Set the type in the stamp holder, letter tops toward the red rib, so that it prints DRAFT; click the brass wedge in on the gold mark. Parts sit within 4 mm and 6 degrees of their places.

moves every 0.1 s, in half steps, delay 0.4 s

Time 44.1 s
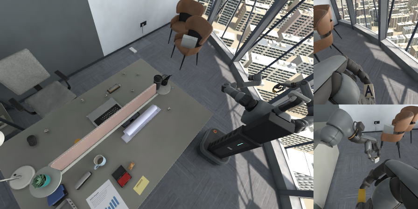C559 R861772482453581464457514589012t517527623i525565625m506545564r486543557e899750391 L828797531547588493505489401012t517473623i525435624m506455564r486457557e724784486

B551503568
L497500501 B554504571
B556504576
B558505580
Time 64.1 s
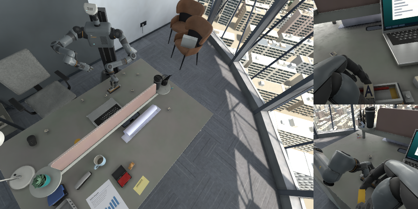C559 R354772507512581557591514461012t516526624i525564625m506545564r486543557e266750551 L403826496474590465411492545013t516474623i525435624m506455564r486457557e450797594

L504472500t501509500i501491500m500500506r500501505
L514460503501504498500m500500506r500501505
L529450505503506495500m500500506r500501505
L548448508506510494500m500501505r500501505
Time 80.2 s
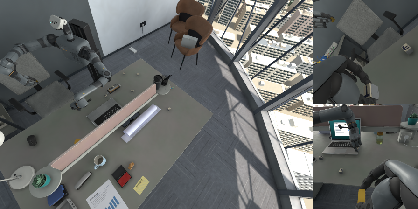C559 R244772450539581544559514421012t517527624i525565625m506545564r486543557e190750530 L336811405481597485589511456012t517473623i525435624m506455564r486457556e404765480

B492500510
R497500501 B483499524
R505496503 L504498505 B473499542
L510498507 B463498556
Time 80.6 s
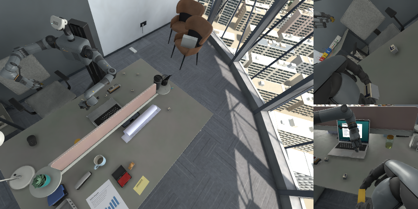C559 R258772443534581548568515428012t517527624i525565625m506545564r486543557e195750519 L355811409482597482594511467012t517473624i525435624m506455564r486457556e412765490

B456497564
R502496505 L503496506 B453497570
B451497570
R497500501 B452497568
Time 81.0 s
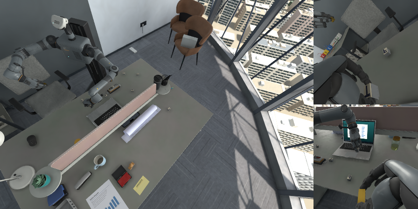C559 R264773445532581550571514431012t517527624i525565625m506545564r486543557e200750518 L362811415484597482595510471012t517473624i525435624m506455564r486457556e418765503

B455497565
B461498557
L499500497 B468498545
R496502495 L496500495 B477499532
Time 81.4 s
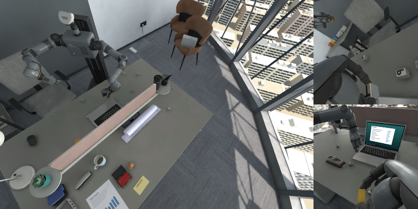C559 R298772460519581555585514449012t517527624i525565625m506545564r486543557e217750515 L400811454488597478599511493012t517473624i525435624m506455564r486457556e434765546

B487499518
R497502494 L497502494
R497502494 L498502492
hold
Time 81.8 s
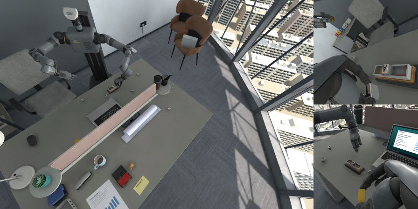C559 R322771478509581558593514465012t517527624i525565625m506545564r486543557e232750517 L423810489492597476599511511012t517473624i525435624m506455564r486457556e439765586

hold
L500498504
hold
hold
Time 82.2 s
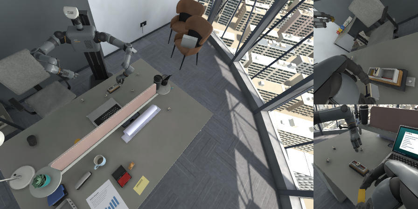C559 R324772480508581558593514467012t517527624i525565625m506545564r486543557e234750518 L425810495493597476598511514012t517473624i525435624m506455564r486457556e439766592

hold
hold
hold
L496496500500504500500
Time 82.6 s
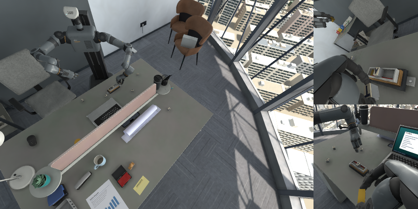C559 R324772481508581558594514468012t517527624i525565625m506545564r486543557e234750518 L426810495493597476598511514012t517473624i525435624m506455564r486457556e439765592

L488494498500508500500
L477490497500516500500
L467488498500524500500
L459486496500530500500
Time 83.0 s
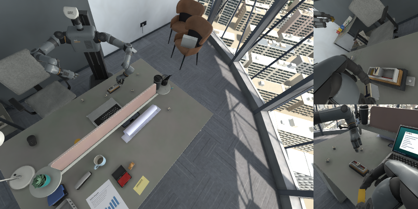C559 R325772480508581558594514468012t517527624i525565625m506545564r486543557e234750518 L426810495493597476598511514012t517473624i525435624m506455564r486457556e440765593

L455490496500534500500
L451500494500536500500t502485496
L451510494500536500500
L453518495500534500500
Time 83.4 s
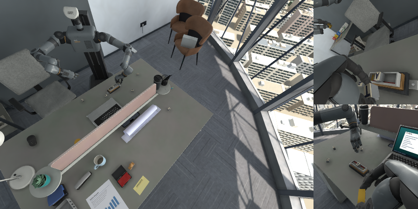C559 R325772480508581558594514468012t517527624i525565625m506545564r486543557e234750518 L421809494490597477599511503012t517473624i525435624m506455564r486457556e439766589

L456524497500532500500
L465528497500528500500
L474528497500520500500
L485522499500512500500
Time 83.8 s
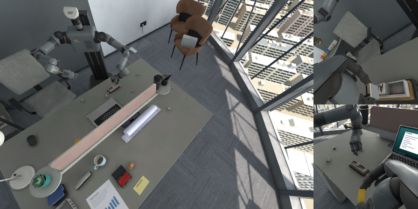C559 R325772480508581558594514468012t517527624i525565625m506545564r486543557e234750518 L411808493485597480597511477012t517473623i525435624m506455564r486457556e435768580

L494514499500506500500
L497508501
hold
hold
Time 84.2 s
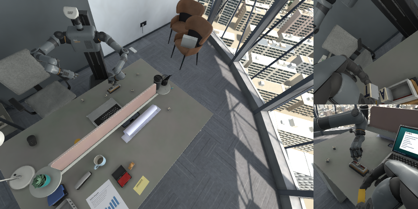C559 R325772480508581558594514468012t517527624i525565625m506545564r486543557e234750518 L403814493481597484590511458012t516473623i525435624m506455564r486457556e431771574

hold
L523508524501498498500
L545516547503498499500e526492544
L542516548
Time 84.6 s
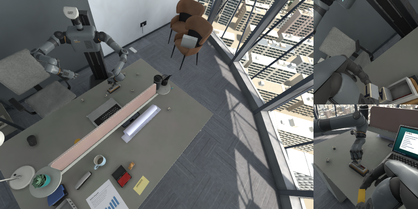C559 R325772480508581558594514468012t517527624i525565625m506545564r486543557e234750518 L402816493480597484589511455012t516473623i525435624m506455564r486457556e430772573

L527512533502500501500
L515516515
L504522505
L499522502
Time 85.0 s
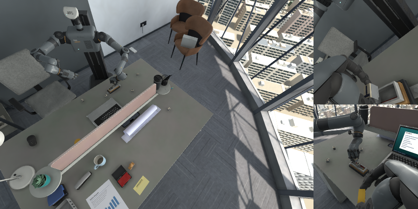C559 R324772480508581558594514468012t517527624i525565625m506545564r486543557e234750518 L407818497481597485589511456012t516473623i525435624m506455564r486457556e432772577

L499516502
L498506504
L497502505
L498504504
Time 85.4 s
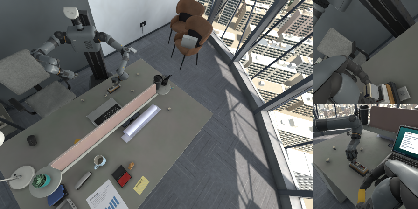C559 R325772480508581558594514468012t517527624i525565625m506545564r486543557e234750518 L410822502481597486589511456012t516473623i525435624m506455564r486457556e434772581

L501506503
L503508504
L503510504
L504508502
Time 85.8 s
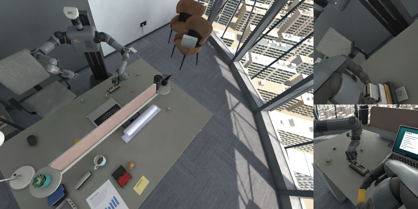C559 R325772480508581558594514468012t517527624i525565625m506545564r486543557e234750518 L410824502481597486589511456012t516473623i525435624m506455564r486457556e434773582

L502506501
L502506501
hold
hold
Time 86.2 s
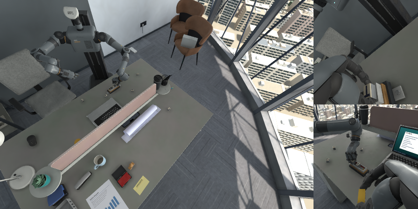C559 R325772480508581558594514468012t517527624i525565625m506545564r486543557e234750518 L411826503481597486589511456011t516473623i525435624m506455564r486457556e434773582

R505492507 L502502501t502493498i499507498
R512482516 L502498501t500501500i500501500
R524468531500502500500 Li500499500
R533458548 L502496501t500502500i500499500
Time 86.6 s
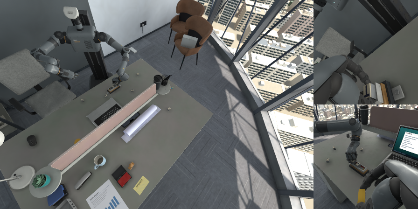C559 R325772480508581558594514468012t517527624i525565625m506545564r486543557e234750518 L411826503481597485589511456011t516473623i525435624m506455564r486457556e434774582

R543452567502502501500 L500490500t500502500i500498500
R548452579503502499500 L500486500t500503500i500498500
R547452585501504498500 L500478500500498500500t501508500i501492500m500501504r500501504
R542454586e496472503 L498470499501496498500t501509500i501491500m500501507r500501505
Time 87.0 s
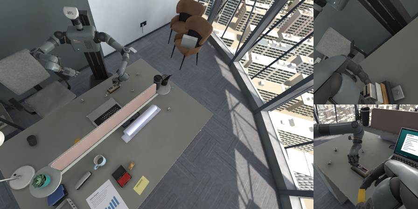C559 R328767485508581558593514467012t517527624i525565625m506545564r486543557e234749518 L411826503481597486589511456014t515475623i525433625m506455564r486457556e434774582

R524454586502502501500 L492466498501490498500m500502508r500501505
R505452583503502499500 L487466495504484497500m500500506r500501505
R475454571503504499500 L481470489506476497500m500500504r500501505
R448458554 L473474483506470497500m500499503r500501504
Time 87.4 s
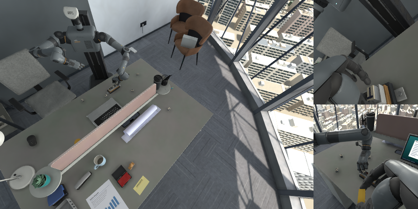C559 R337758500509580559593514466012t517527624i525565625m506545564r486543557e234745518 L411823503481597486590511457019t516478623i526430625m506455564r486458557e434773582

R419466531503502499500 L468482483507466495500
R401474514503502499500 L467486482509464496500r500500501
R393484501e421490566 L466490479509462496500
R393492492502502501500 L464492478508464498500e504494502
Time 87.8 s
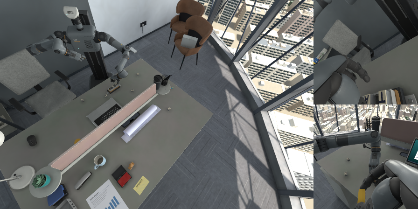C559 R339748517511580559592515464012t517527624i525565625m506545564r486543557e230739520 L409816502485598487594510468028t516485623i526423625m506457573r487459564e435770584

R405500487 L467494477508464498500
R420508488502500501500 L467494477508464498500
R444512490 L466498479510464499500
R465512493502500501500 L466498479509462500500
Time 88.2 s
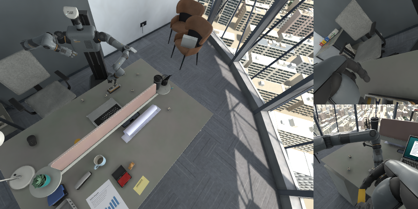C559 R317742522513579559591514462012t517527624i525565625m506545564r486543557e214737531 L401813497492599490600508498029t516485623i526423625m506456575r487460566e436769585

R485506494 L467498477509462500500
R495502497 L467498477509464500500
L466498479508464502500
R500500500 L468500480508464502500
